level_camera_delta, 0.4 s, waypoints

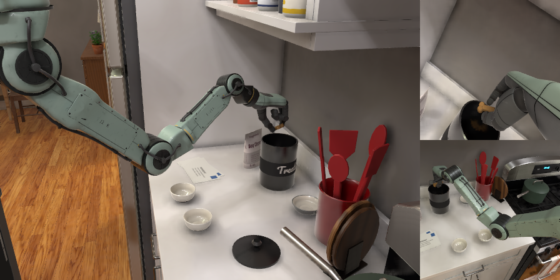R 237 477 1246, 32 94 16, 88 -35 31, 9, tips 20 37 148, 21 75 150, 8 54 76, -13 52 67. Camera 707, 0 39 92, 100 0 0

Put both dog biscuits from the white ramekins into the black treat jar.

R511501505495501499491t502518495i502484495m500500500r500500500
